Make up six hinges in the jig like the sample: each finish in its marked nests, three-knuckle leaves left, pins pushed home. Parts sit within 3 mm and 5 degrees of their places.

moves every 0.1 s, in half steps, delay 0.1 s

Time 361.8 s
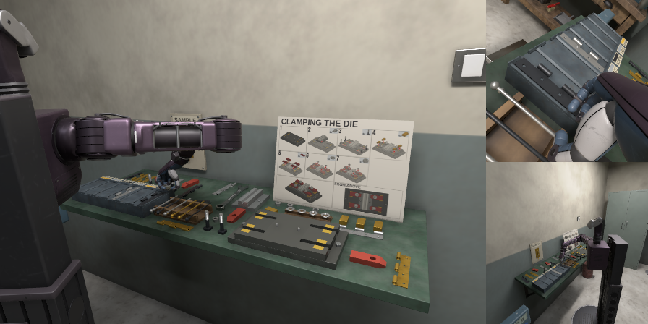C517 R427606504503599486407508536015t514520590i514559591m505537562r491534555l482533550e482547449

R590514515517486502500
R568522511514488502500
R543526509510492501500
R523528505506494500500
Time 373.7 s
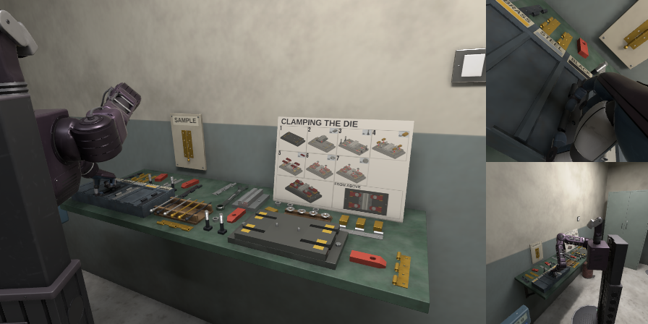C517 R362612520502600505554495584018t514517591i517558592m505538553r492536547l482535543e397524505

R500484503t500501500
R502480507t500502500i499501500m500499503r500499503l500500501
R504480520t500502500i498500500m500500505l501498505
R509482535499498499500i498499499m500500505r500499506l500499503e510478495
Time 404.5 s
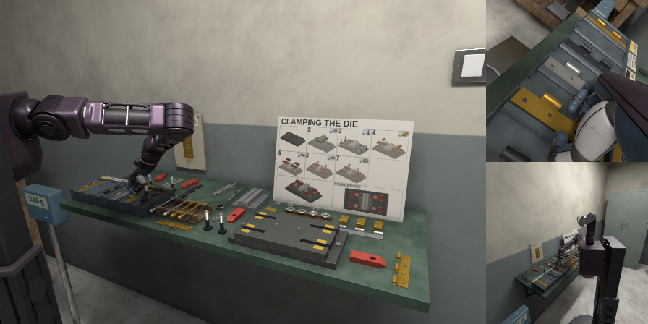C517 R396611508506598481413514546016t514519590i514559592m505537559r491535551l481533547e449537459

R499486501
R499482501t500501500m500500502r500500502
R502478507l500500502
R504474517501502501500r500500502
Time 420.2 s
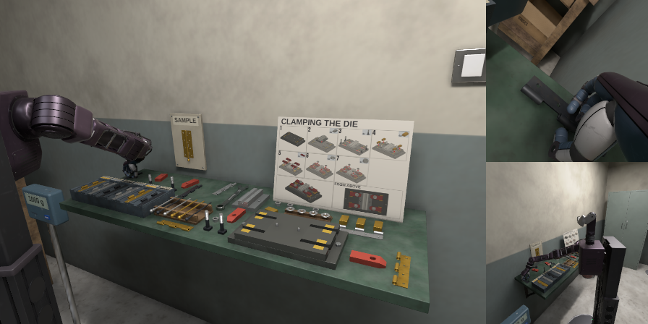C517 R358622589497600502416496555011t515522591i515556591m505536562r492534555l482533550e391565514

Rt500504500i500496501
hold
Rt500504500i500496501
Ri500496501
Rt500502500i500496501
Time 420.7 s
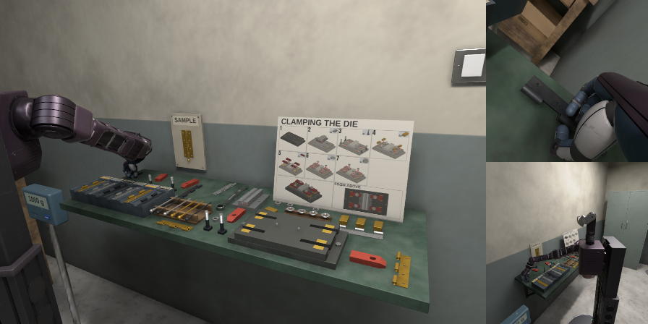C517 R358622589497600502416496555005t515526591i515552591m505536562r492534555l482533550e391565514

Rt500497499i501496501
Ri500496501
Rt500500499i500500501
Rt500504499i500499500m500500498r500500498l500500498
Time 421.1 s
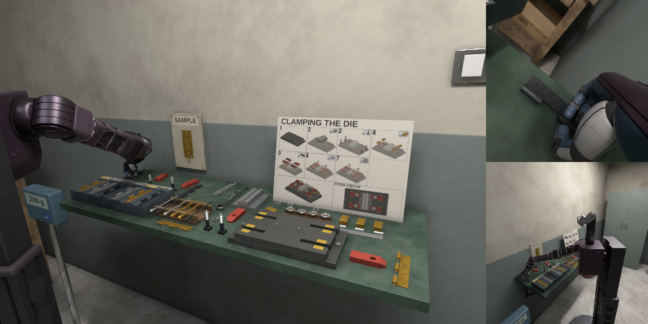C517 R358622590497600502416496555004t515525590i516547591m505536562r492534555l482533550e391565514

Rt500506499i500499499m500500497l501500498
Rt500505499i500497499r500500497l501500498
Rt500504499m500500497l501500498
Rr500500498
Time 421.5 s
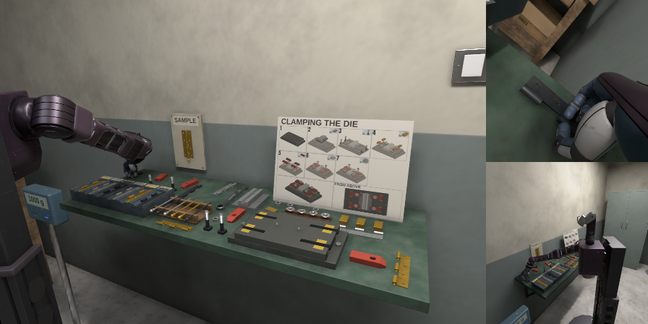C517 R358622589497600502416496555000t514528590i516546590m505536559r492533552l483533548e391565514

Rt501504498i501496499m500500497r500500498l500500498
Rr500500498l500500498
Rm500500497r500500498
Rt500504499r500500498l500501498
hold
R497500497m500501498r499501499
R497498497
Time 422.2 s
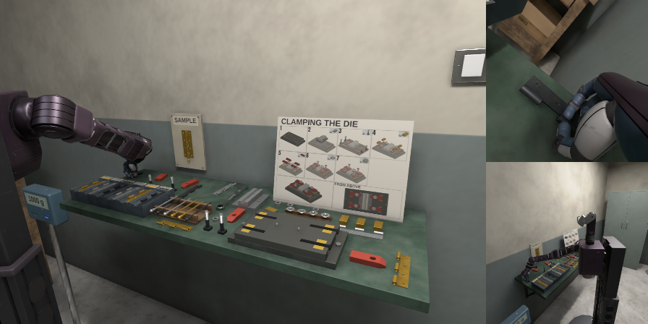C517 R358622590497600502416496555000t515529590i516546590m506537554r492533549l482534544e391565514

R497494497
R498488496r500501499l500501499
R500480497
R500474497t500505498i500495498r500501499
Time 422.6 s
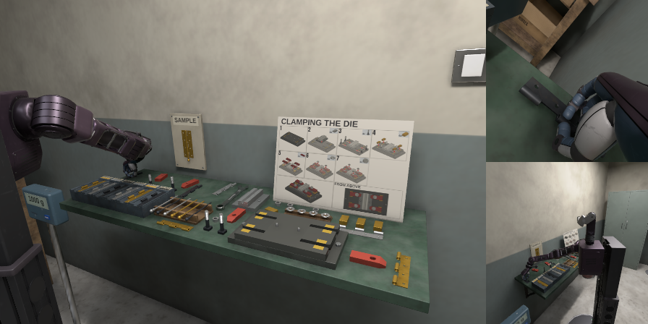C517 R358621589497600502416496555000t515529590i516546591m505538553r492535548l482534543e392565514

R499464499
R497454497e526482502
R499438486500498500500
R500428467
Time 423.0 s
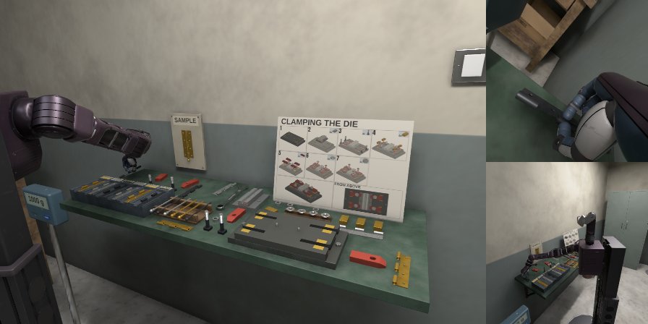C517 R358614589497600502416496555000t514529590i516546592m506537553r492535547l482535543e395563514

R503438435497498503500
R504458404496496504500
R506480384496496504500
R506490378496494504500
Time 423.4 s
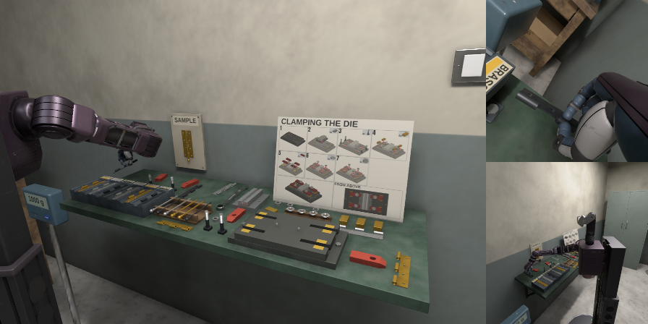C517 R359604576496600501415496553000t514529590i516546592m506537553r492535547l482535543e409562508

R508498379495494506500
R506500378493494507500
R508500379493494505500t501504498i501494496r500501499e566488428
R508500379493494505500e562480429
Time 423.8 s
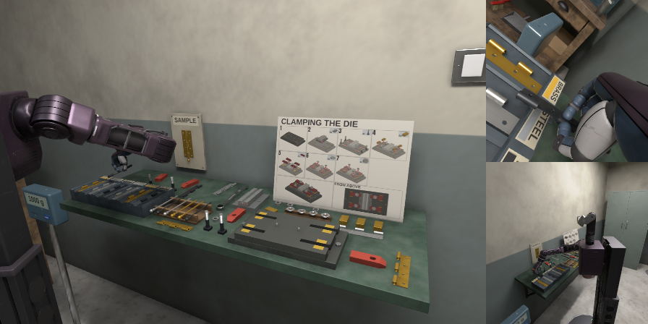C517 R361603553493600499414494550000t514529590i516546592m506537553r492535547l482535543e424564494

R508500385493494505500
R505502396495496506500
R503504416496496504500
R502506436
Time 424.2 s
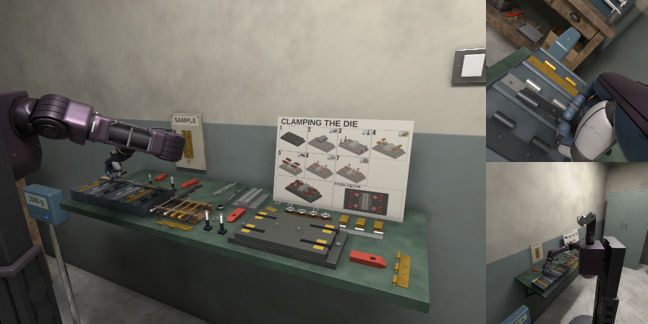C517 R363603532490599495412494548000t515529590i516546591m506537553r492536547l482535543e435560481

R501512460
R499516477
R498514490497500500500
hold
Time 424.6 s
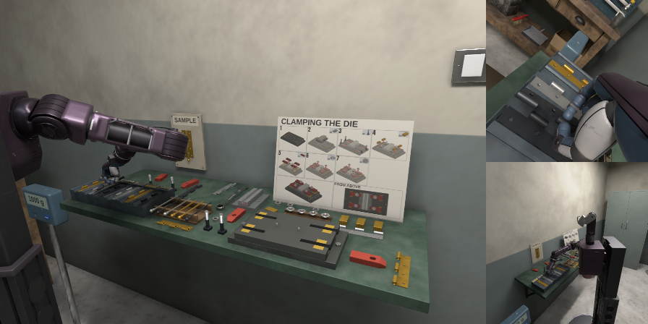C517 R363606525490599494412493547000t515529590i516546591m506537553r492536547l482535543e439558475

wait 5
R497500500
hold
hold
hold
R497504503495500506500
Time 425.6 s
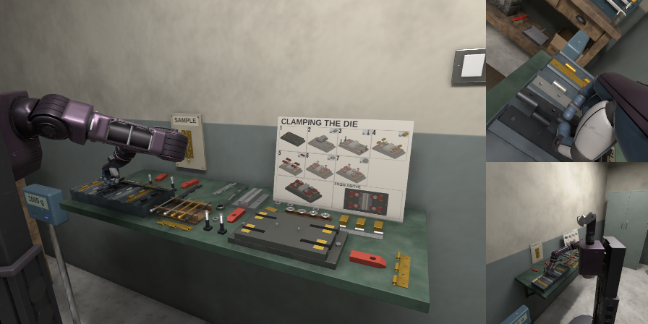C517 R363606525490599494412494547000t515529590i516546591m506537553r492536547l482535543e439558475

R496508504489500509500
R497512503490500507500
R499512501
hold
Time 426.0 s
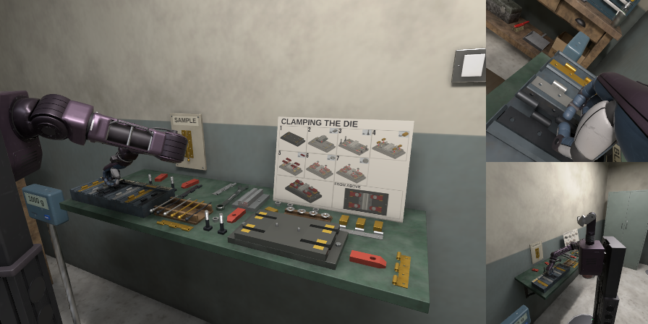C517 R363608526485598488412493548000t515529590i516546591m506537553r492536547l482535543e438559476

hold
R499500499
hold
hold
R499502499
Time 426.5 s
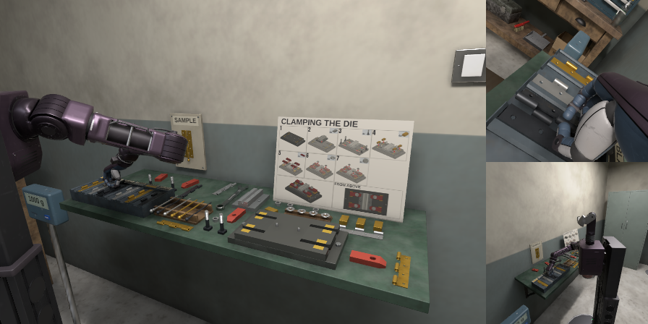C517 R363609526485598488412493548000t515529590i516546591m506537553r492536547l482535543e438560476

R499504499499502499500
R499506499
R499506499
R499506499
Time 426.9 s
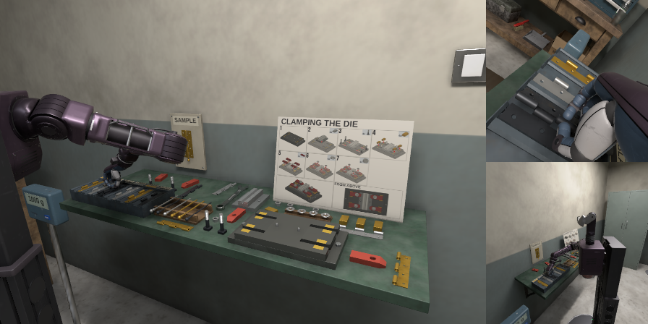C517 R363609525486598488413493548000t515529590i516546591m506537553r492536547l482535543e438560476

R499506499
hold
hold
hold
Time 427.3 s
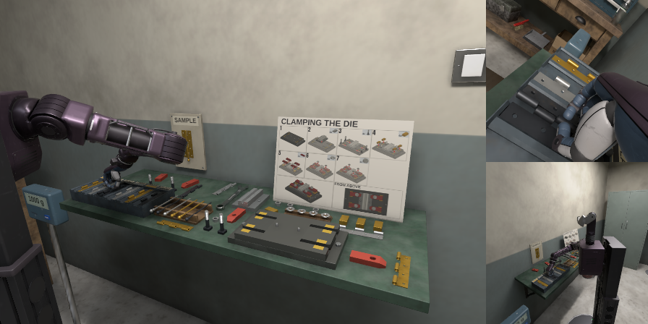C517 R363610525486598488413493548000t515529590i516545591m506537553r492536547l482535543e438560476

R499500499
R499498499
R499494499
R499490499
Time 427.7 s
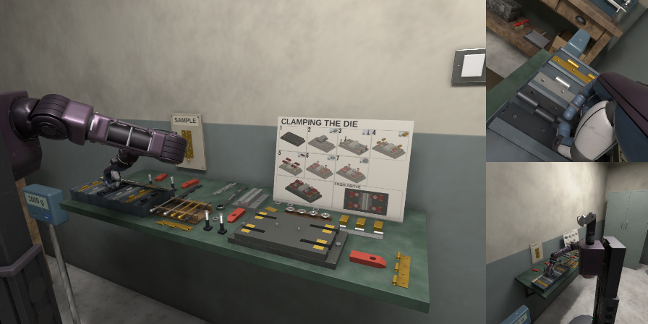C517 R363610525486598488413493548000t515529590i516546591m506537553r492536547l482535543e438560476

R499486499
R497484500
R497486500
R499488501t500504499
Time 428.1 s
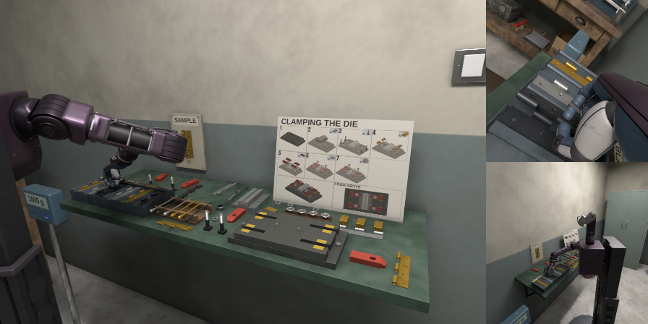C517 R363607525486598488413493548000t515529590i516546591m506537553r492536547l482535543e438560476

hold
hold
hold
R497502500497496503500
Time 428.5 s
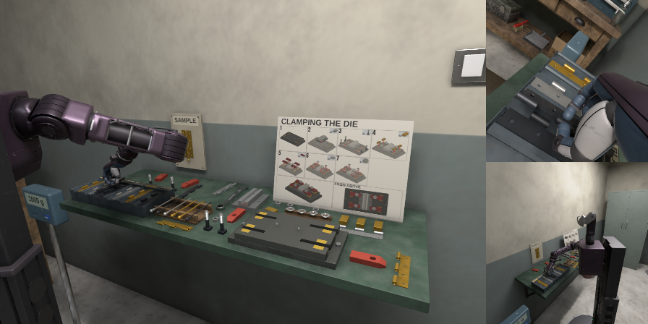C517 R363606525486598488413493548000t515529590i516545591m506537553r492536547l482535543e438559476

R497506500495494506500
R497508500
R499508499
R499506499
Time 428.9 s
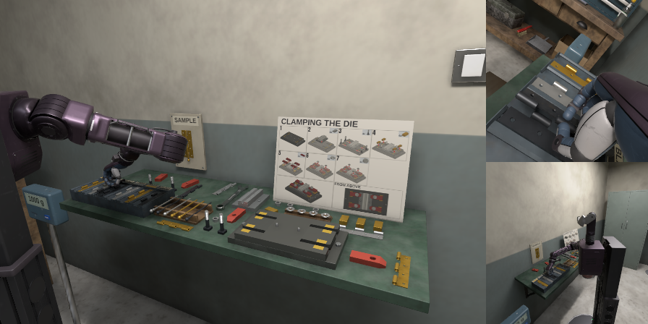C517 R363608526483597485412492546000t515529590i516545591m506537553r492536547l482535543e438560476

hold
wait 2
R497500500500498500500
R497502500
R499506499
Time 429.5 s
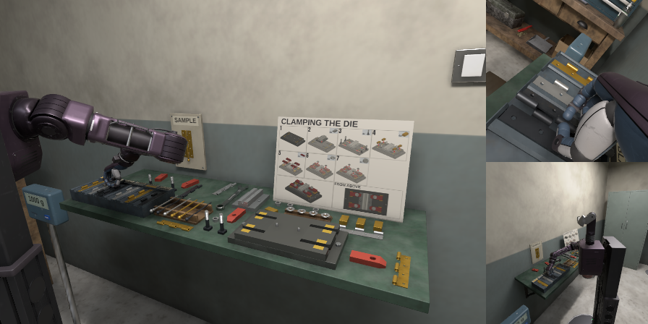C517 R363608525484597485412492546000t515529590i516545591m506537553r492536547l482535543e438560476

R499508499
R499506499
R499504499
R499504499
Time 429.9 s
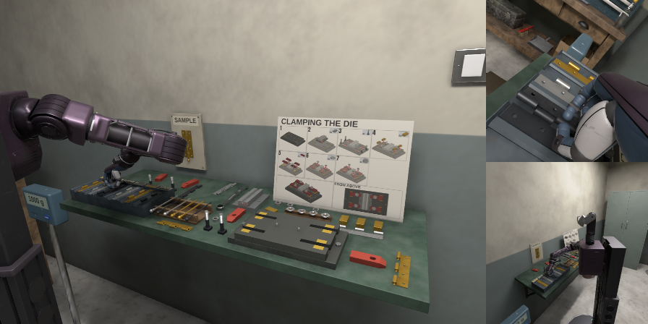C517 R363610525483597485411492545000t515529591i516545591m506537553r492536547l482535543e437561476

hold
hold
hold
R500504500
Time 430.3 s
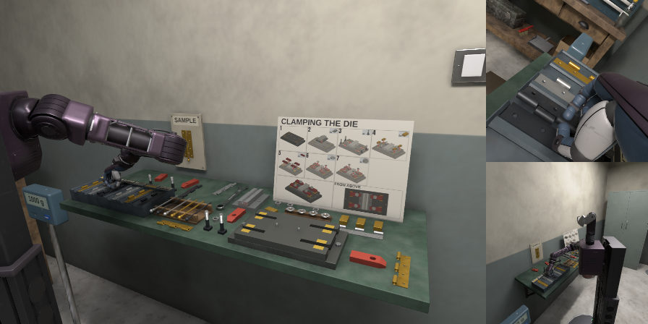C517 R363610525484597485411492546000t515529590i516545591m506537553r492536547l482535543e437561476

R500508500
R499510499
hold
hold
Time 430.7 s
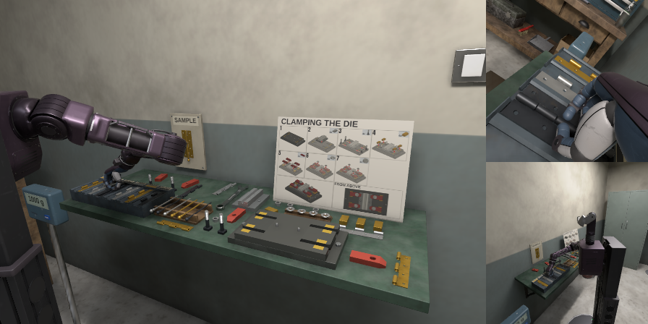C517 R363611525484597485411492546001t515528591i516545591m506537553r492536547l482535543e437561476

hold
Rt500503499i500497498
Rt500501500i500499500
Rt500498500i500502500
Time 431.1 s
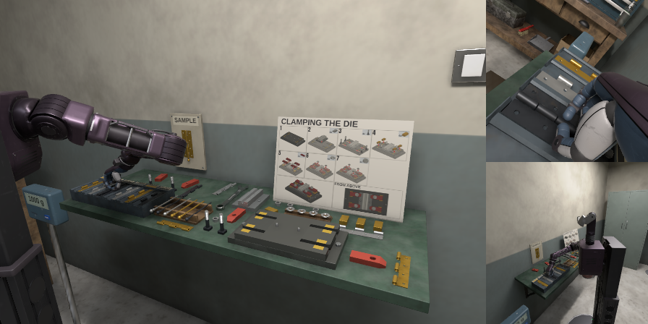C517 R363611525484597485411492546001t515528591i516545591m506537553r492536547l482535543e437561476

Rt500495500i499504500
Rt500491501i499510500m500499502r500500501l500500501
Rt500496499m500500505r500498505l501498502
Rt500499499m500500505r500499504l500499504
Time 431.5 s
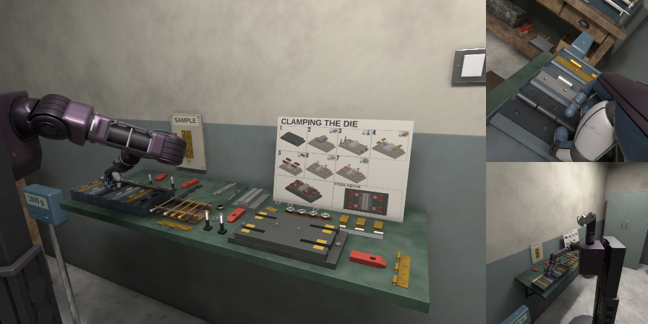C517 R363611525484597485411492546010t515522591i515553591m506537554r492536547l482535543e437561476

Rm500500505r500498503l500499503
Rm500500505r500499504
R499494499l500500501
R499488501m500500502r500501503l500500501
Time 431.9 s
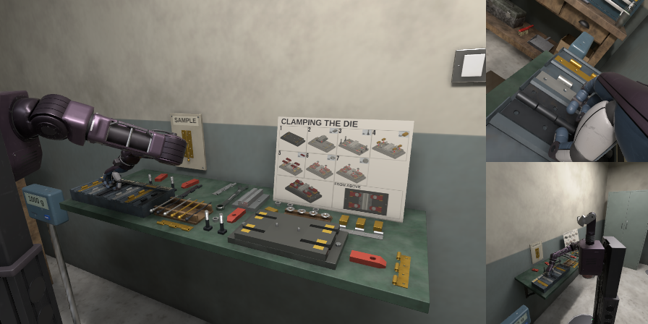C517 R363611525484597485411492546011t515522590i515556591m506537561r492533553l482533547e437561476

R500484503r500500501l500500501
R502482510501500499500r500500501l500500501
R506482520503500497500l501500501
R513482533505500494500l501500502
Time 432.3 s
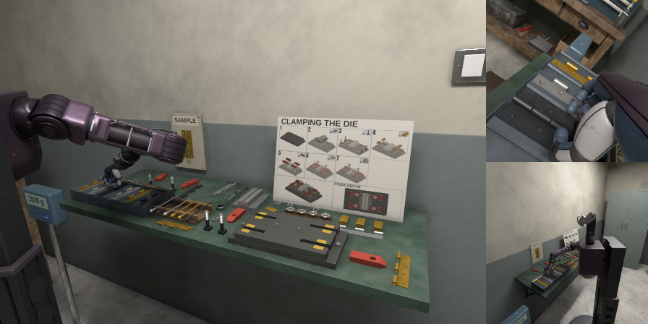C517 R364608526484598485411492545011t515522590i515556591m506537562r492533555l482533548e437560477

R519484547509498490500
R525486561511498485500
R529492572513500482500
R527494571515500484500
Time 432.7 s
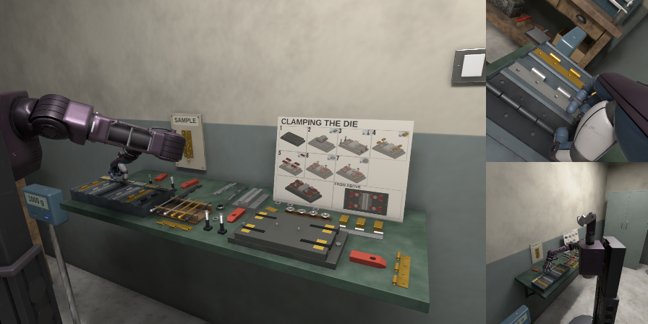C517 R368605536491599491410496544011t515522590i515556591m506537562r492534555l482533550e436560480

R524496560512500487500
R519498544509500490500
R514500532507500493500
R506500520
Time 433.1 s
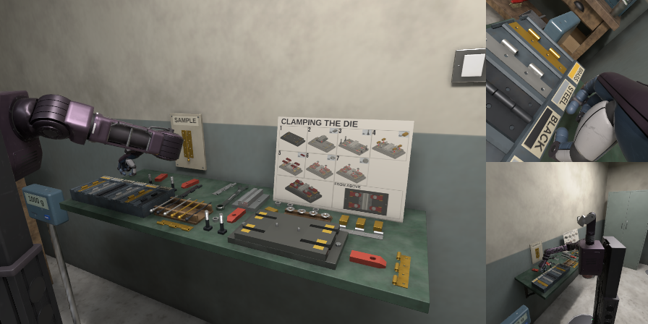C517 R373605548499600498410500544011t515522590i515556591m506537562r492534555l482533550e433560486

R503498508503500497500
hold
R499498499
hold
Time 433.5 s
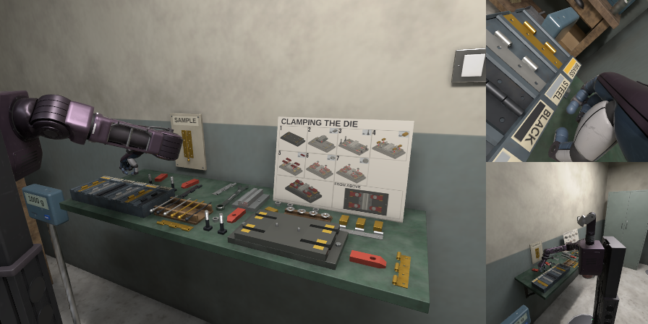C517 R374605550500600500410501544011t515522590i515556591m506537562r492534555l482533550e432560487

B500499500
B497494500
B491485500
B484474499
B478464499
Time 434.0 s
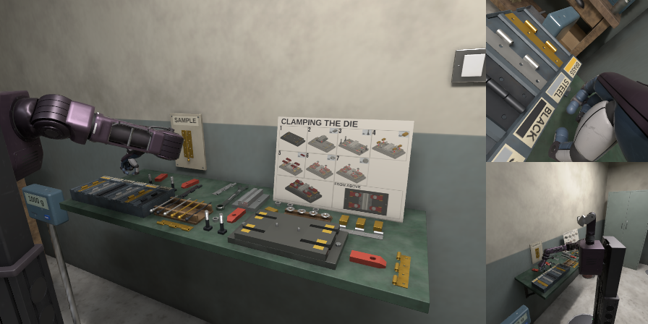C517 R376605549501600499410501544011t515522590i515556591m506537562r492534555l482533550e435560485

B474455499
B470448499
B468444498
B466442498
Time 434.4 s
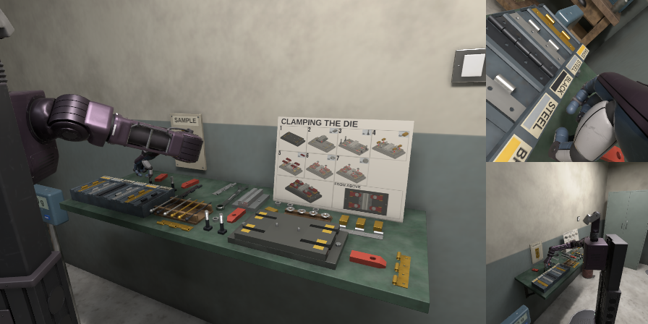C517 R394605539500600500410501544011t515522590i515556591m506537562r492534555l482533550e453560475

B466443498
B468445499
B470449499
B475458499
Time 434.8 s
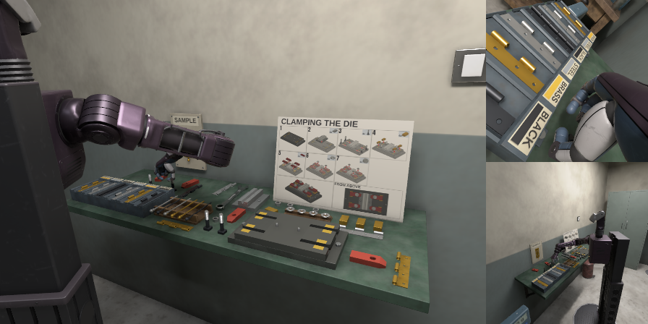C517 R419605525500600500411500545011t515522590i515556591m506537562r492534555l482533550e477560462

B480467499
B486476499
B493487500
hold
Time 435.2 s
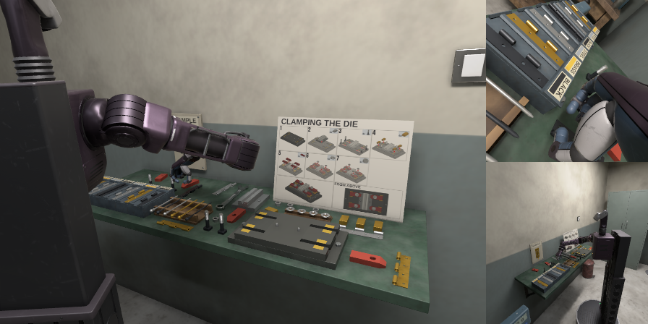C517 R435605516500600500411500545011t515522590i515556591m506537562r492534555l482533550e492560453

hold
hold
hold
hold
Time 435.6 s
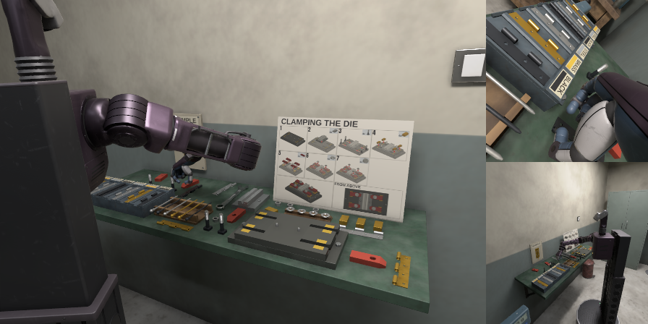C517 R435605517501600500411501545011t515522590i515556591m506537562r492534555l482533550e493560453

hold
hold
hold
R500498506
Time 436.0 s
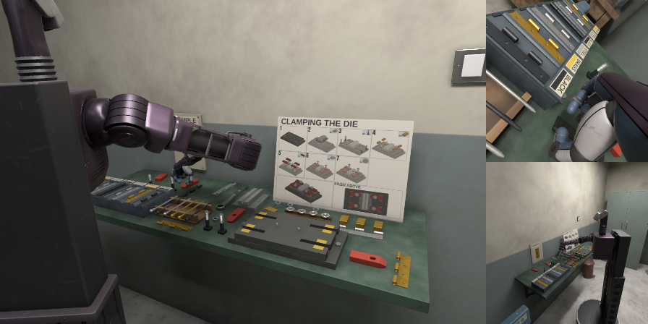C517 R436605516500600500411500545011t515522590i515556591m506537562r492534555l482533550e493560453

R503498514
R508500524
R510500534501500501500
R515500546
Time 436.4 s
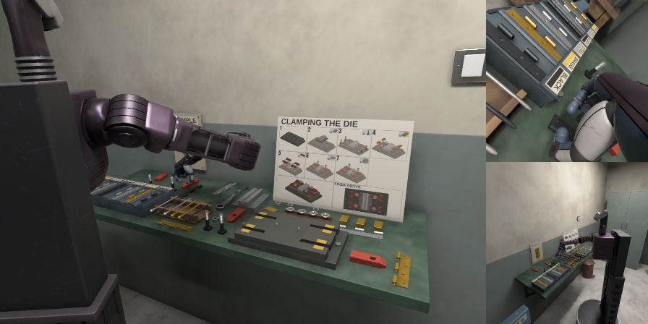C517 R436605519500600500411501545011t515522590i515556591m506537562r492534555l482533550e492560454

R520500561501500501500
R525504577503498503500
R526510584
R523520570503500503500
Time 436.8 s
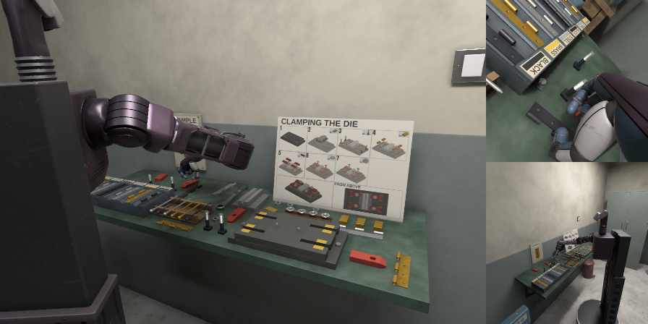C517 R440605530499600500410499545011t515522590i515556591m506537562r492534555l482533550e487561461

R516528550
R510532528
R505528513
R500518503
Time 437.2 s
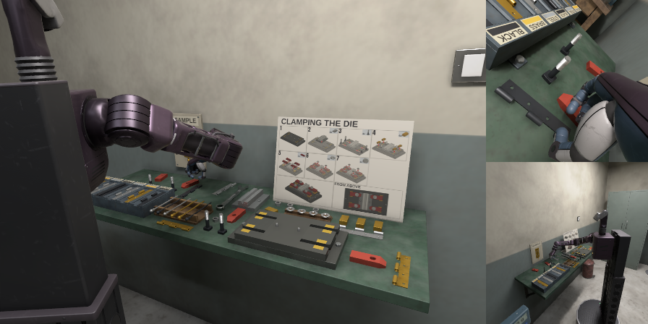C517 R444610541497600501410497544011t515522590i515556591m506537562r492534555l482533550e479563468

hold
hold
hold
hold
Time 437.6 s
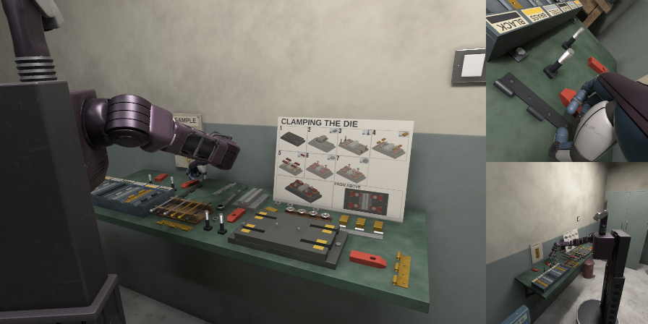C517 R444613542497600502411497545011t515522590i515556591m506537562r492534555l482533550e477563468

hold
R500498497
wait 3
R497492497
R497486497
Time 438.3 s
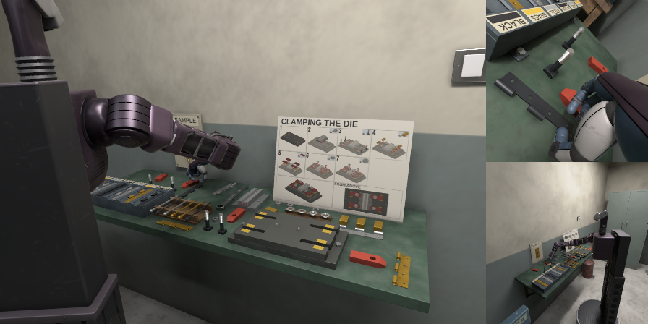C517 R444613542497600501411497545011t515522590i515556591m506537562r492534555l482533550e478563468

R493484490
R485486484
R478494474
R475500471500502503500
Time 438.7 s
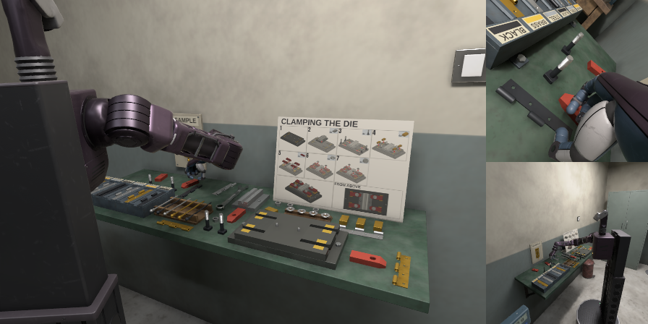C517 R443610540497600502411497545011t515522590i515556591m506537562r492534555l482533550e479563467

R479508475
R485514484
R493510493500502500500
hold
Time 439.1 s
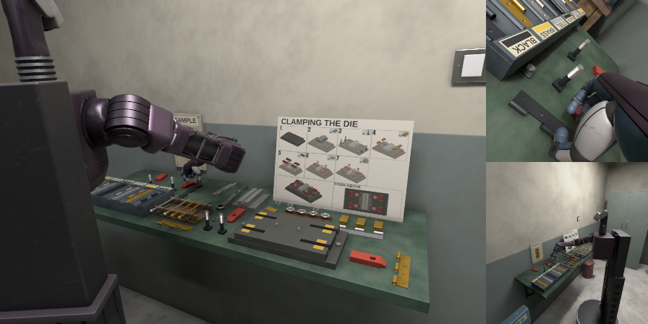C517 R439612536496600502411496545011t515522590i515556591m506537562r492534555l482533550e481565464

R497500497
hold
hold
R499506499
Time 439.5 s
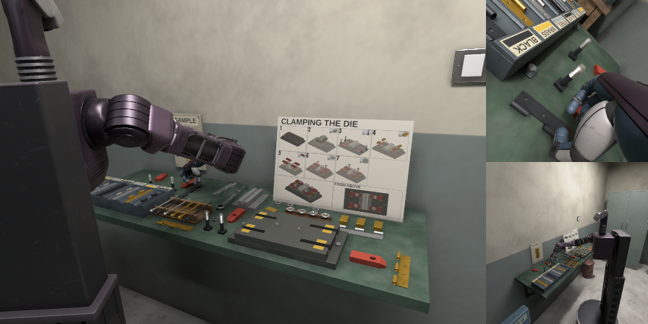C517 R439613536496600502411496546011t515522590i515556591m506537562r492534555l482533550e481565464

R499516499
R497526500500498500500
R497530500
R497530500501498499500
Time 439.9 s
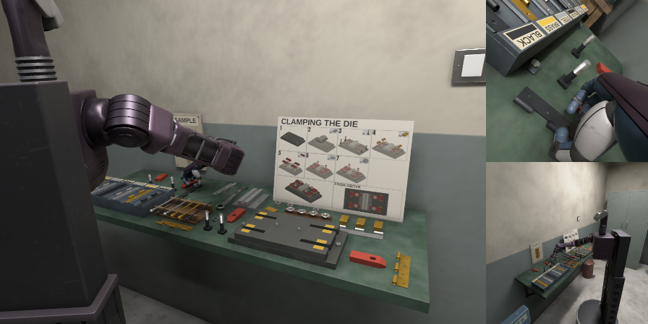C517 R439616536496600502411496545011t515522590i515556591m506537562r492534555l482533550e481566464

R499526499
R499520499
R499516499
R499510499
